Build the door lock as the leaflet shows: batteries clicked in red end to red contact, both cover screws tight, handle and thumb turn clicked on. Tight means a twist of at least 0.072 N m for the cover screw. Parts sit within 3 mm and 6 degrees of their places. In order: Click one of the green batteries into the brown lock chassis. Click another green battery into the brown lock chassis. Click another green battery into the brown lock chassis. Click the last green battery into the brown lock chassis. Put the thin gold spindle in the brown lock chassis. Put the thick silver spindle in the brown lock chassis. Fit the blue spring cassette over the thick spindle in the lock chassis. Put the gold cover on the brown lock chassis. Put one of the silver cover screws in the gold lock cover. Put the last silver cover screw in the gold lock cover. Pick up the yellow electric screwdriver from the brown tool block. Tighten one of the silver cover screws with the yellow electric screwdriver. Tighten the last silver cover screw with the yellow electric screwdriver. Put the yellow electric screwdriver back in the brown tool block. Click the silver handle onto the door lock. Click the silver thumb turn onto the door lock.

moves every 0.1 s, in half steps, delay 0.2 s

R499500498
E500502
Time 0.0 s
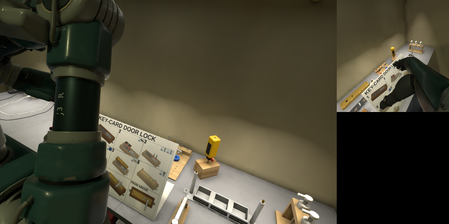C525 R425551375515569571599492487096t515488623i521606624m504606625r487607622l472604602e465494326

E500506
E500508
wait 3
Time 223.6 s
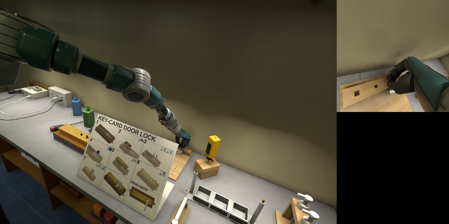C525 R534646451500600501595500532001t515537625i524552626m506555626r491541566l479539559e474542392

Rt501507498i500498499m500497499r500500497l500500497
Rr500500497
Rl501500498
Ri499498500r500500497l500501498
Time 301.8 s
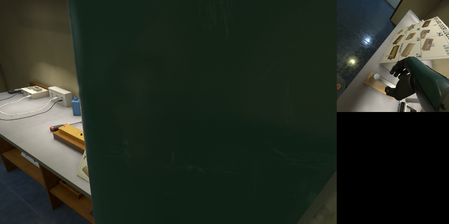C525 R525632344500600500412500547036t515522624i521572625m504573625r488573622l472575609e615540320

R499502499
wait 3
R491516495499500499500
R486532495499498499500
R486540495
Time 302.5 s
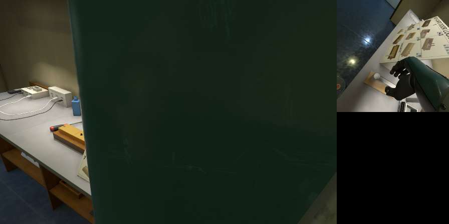C525 R526632344500600500412500547036t515522624i521572625m504573625r488573622l472575609e615540320

R491540498
R496536496
R497528497e495526488
R497516497e498516490
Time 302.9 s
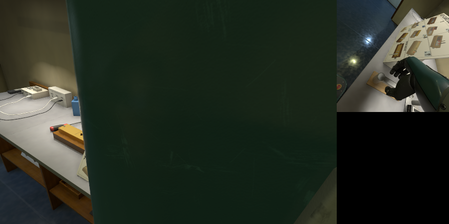C525 R524640344500600499411501546036t515522624i521572625m504573625r488573622l472575609e612546320

Re500506497
hold
Rt500503500i500498500m500498500r500496500l500497500
Rt500506500i500496500m500495500r500494500l500495500
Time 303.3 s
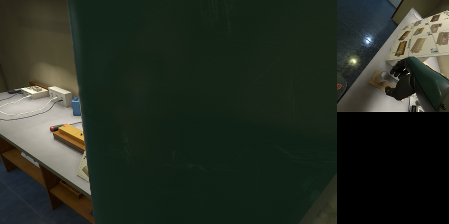C525 R523644343500600500411500546036t515522624i521572625m504573625r488573622l472575609e611550318

Rr500494500l500495500
Rt500505500i500496500m500495500r500494500l500495500
Rt500504500i500496500m500495500r500494500l500495500
Rt500504500i500496500m500495500r500494500l500495500
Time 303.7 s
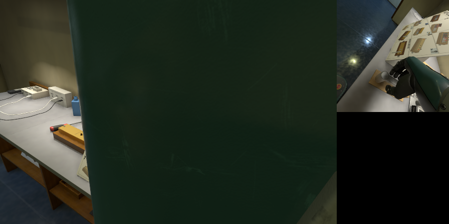C525 R523644343500600500411500546027t515526625i521569625m504569625r488567622l472570609e611550318

Rt500504500i500496500m500495500r500494499l500495500
Rt500504500i500496500m500495500r500499499l500495500
Rt499500500i500496500m500495500l500495500
Ri500496500m499500500l500495500
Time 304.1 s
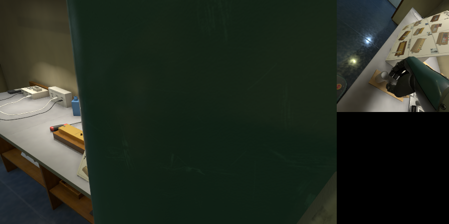C525 R523644343500600500411500546018t516531625i521564625m504563625r488561622l472564609e611550318

R497500500i500495500m500501499l500495500
Rt500510498i500498499m500497499l500498500
Rt502522493i499493497m501493498r500499500
Rt503532486i499487494m501491497r500497499
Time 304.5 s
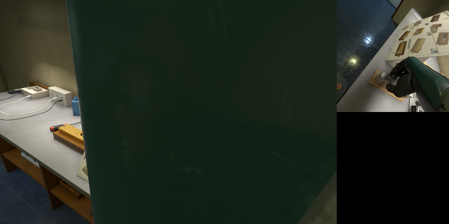C525 R523644343500600500411500546016t515530625i521560626m504561625r488561621l472557609e611550318

Rt504532486i499484494m501490496
R499488499i500482493m500489495r500496499
R499466499t503530487
R504446504500506500500t502530487
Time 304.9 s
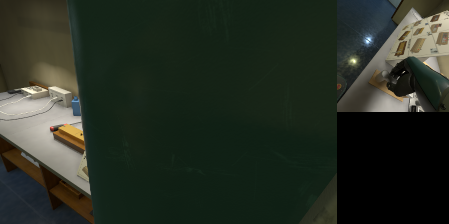C525 R523644343500600500411500546012t516534624i521562625m504561626r488561621l472557609e611550318

R515436511500518500500i498482493
R524434519500528500500
R531436522500532500500
R532436524500536500500
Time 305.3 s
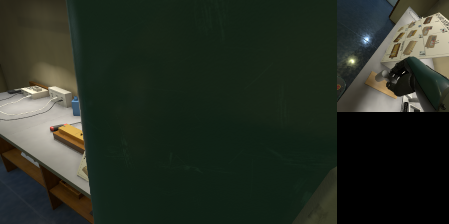C525 R525634345500600500414500551012t517534624i522562625m503560625r488560621l472557609e616545317

R532436524500538500500
R532438524501538499500t501529487m501489495
R531440525501536499500
R530444524500536500500
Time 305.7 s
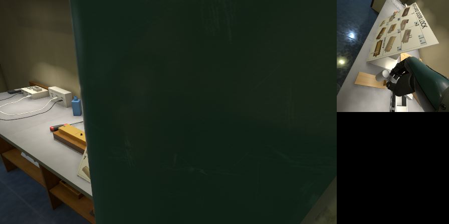C525 R533620350500600500431500572012t517534624i520562625m503560625r488559621l472557609e624542311

R528450523500538500500
R527456521501538499500
R525460520501536499500t500529487
R524466519503536500500
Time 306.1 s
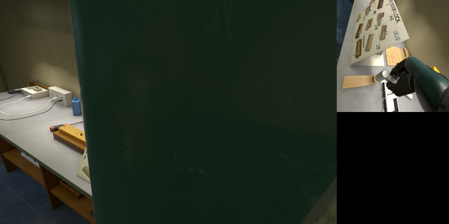C525 R540608355499600500454500589012t517534624i520562625m503560625r488559621l472557609e628539307

R522470517504536498500
R519474517504536498500
R518476516503536500500
R518478516503538500500
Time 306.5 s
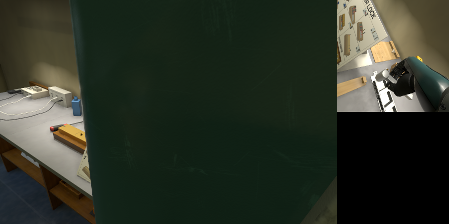C525 R547600360500600502480498598012t517534624i520562625m503560625r488559621l472557609e629539307

R519478517503538500500
R519478517503536500500
R519476517503536500500t499529487
R518476516503536500500
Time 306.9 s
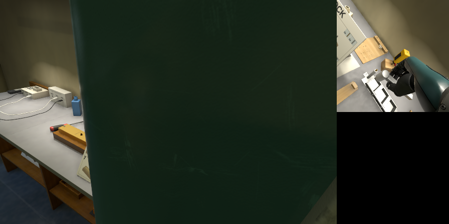C525 R552595364500600504508496600012t517534624i520562625m503560625r488559621l472557609e627541308

R519476517503538500500
R521478516504538501500e488492516
R519478515504536501500e491474522
R519478515504536501500e493458529
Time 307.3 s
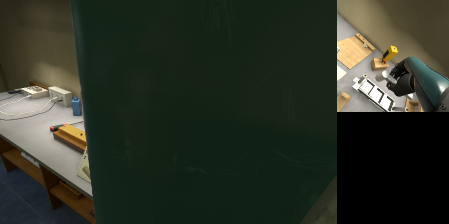C525 R557590368500600506539494592012t516534624i520562625m503560625r488559621l472557609e624541312

R519480515507536501500e492452530
R518482513509536502500e491450527
R516482512509536502500e487454526
R518484510511534502500e488456522
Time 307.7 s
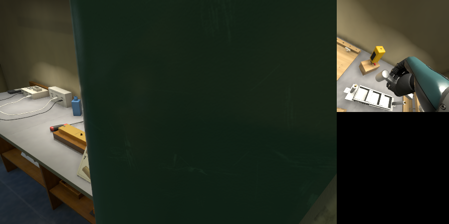C525 R561586371500600510560492580012t516534624i520562625m503560625r488559621l472557609e623534316

R517486508514534502500t498529487m501488494e491458519
R517488508516534503500e488458519
R516490506514534505500e487460518
R515490508514532505500e485464516
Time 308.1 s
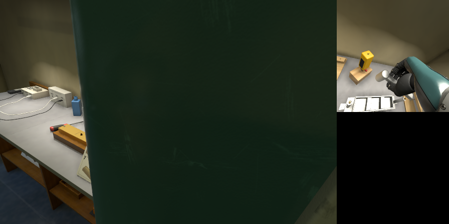C525 R566583374501598518579488560012t516534624i520562625m503560625r488559621l472557609e621524321

R516490506516532506500e488462513
R516490506517532508500e485460514
R516490506516532509500e488462511
R516492506516532509500
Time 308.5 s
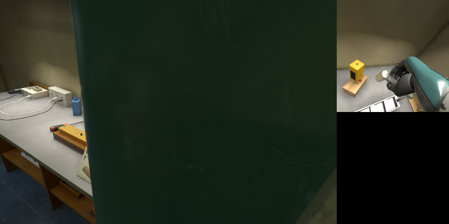C525 R570582376503596529592486537012t515534624i520562625m504560625r487559621l472557609e618516325

R516492506516532509500
R514492505516530512500e488464508
R516490506516530512500e492456506
R513490506516528512500e501486499
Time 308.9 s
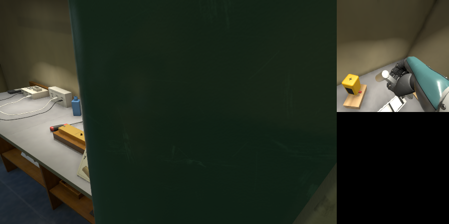C525 R575580378504591541599491509012t515534624i520562625m504560625r487559621l472557609e616509326

R513494504515526513500e510512492
R511494502512522511500
R507496501507516507500
R501494501504508504500
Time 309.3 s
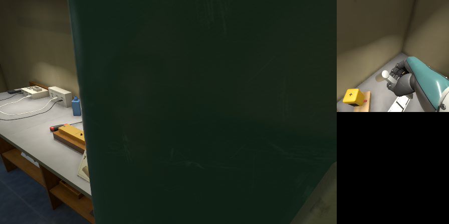C525 R578578380505587549599500490012t515534624i520562625m504560625r487559621l472557609e616508326

hold
hold
R499500499501500499500
hold
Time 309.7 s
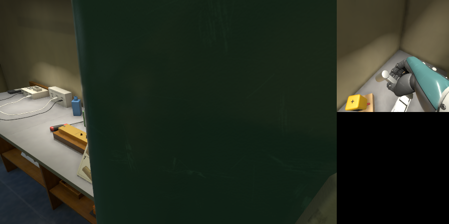C525 R579578381506585552598504482012t515534624i520562625m504560625r487559621l472557609e618509325

Rt499528488m501487494r501497499
R496498499500500500500 B500501501
B502506502
B504512504
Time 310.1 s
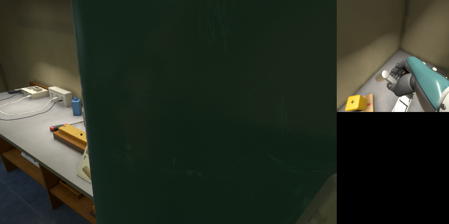C525 R579578381506585553598504482012t515534624i520562625m504560625r488559621l472557609e617509325

B506519506
B508525509
R494498500 B510531511
B511537513
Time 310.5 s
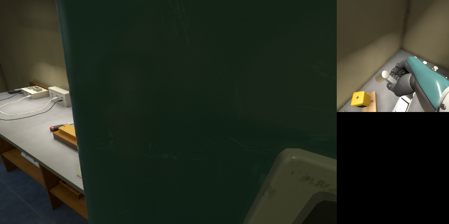C525 R575578384505585553599504483012t515534624i520561625m504560625r488559621l472557609e613509330

B512542515
B514546516
B516550518
B517555519
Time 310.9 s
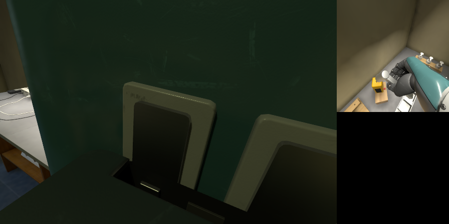C525 R557578397503585553599504487012t515534624i520561625m504560625r488559621l472557609e598509344

B517558521
B518561522
B519563522
B520565522
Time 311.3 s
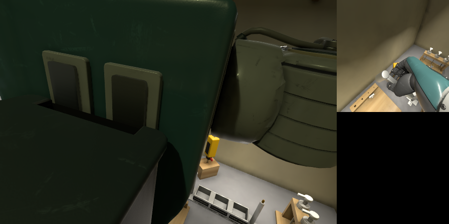C525 R527578418500585553600504494012t515534624i520561625m504560625r488559621l472557609e568509370

B520566523
B519567524
B519567524
B520566524
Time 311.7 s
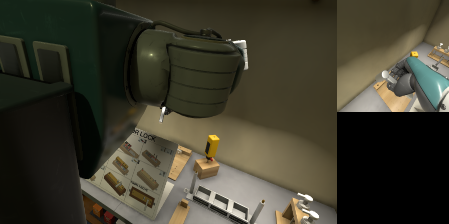C525 R498578435496585553600504500012t515534624i520561625m504560625r488559621l472557609e545509387

B520565523
B519563522
B518560521
B517556520
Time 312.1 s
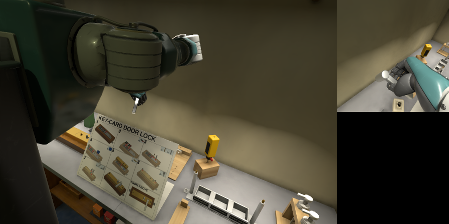C525 R463578453493585552600504507012t515534624i520561625m504560625r488559621l472557609e513509408

B516553519
B515549517
B513545515
Rt499528488m501486493r500497499 B512540514
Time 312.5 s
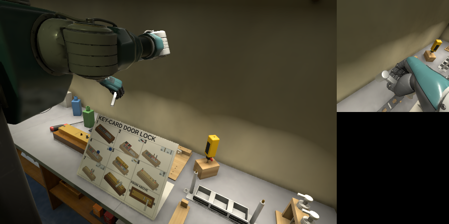C525 R431578466490585552599504513012t515534624i520561625m504560625r488559621l472557609e485509425

B511534512
B509528510
B507522508
B505516506
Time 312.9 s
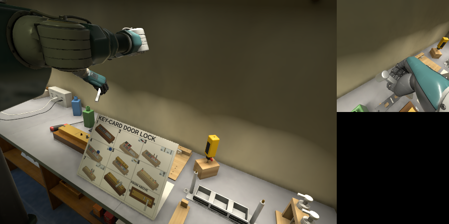C525 R406578475487585551598504518012t515534624i520561625m503560625r488559621l472557609e460509437

B503510504
hold
hold
hold
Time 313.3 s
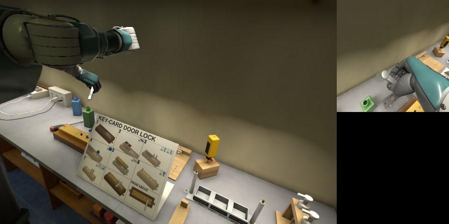C525 R398578478486585551598504520012t515534624i520561625m503560625r488559621l472557609e454509440

hold
hold
hold
hold
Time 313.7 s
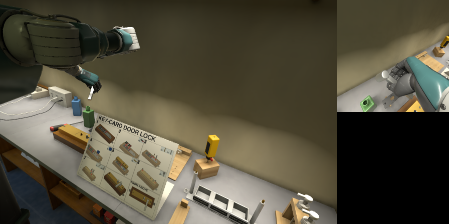C525 R399578477486585551598504520012t515534624i520561625m503560625r488559621l472557609e455509440

hold
hold
R498512483494504501500e492494502
R498528465486510503500e490496503
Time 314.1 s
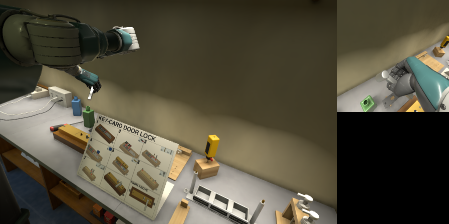C525 R399578478486585551598504520012t515534624i520561625m503560625r488559621l472557609e454509440

R498542447479516504500e491516504
R498552434476522505500e487520504
R500558428473524504500e482516504
R502562428472524503500e486530503
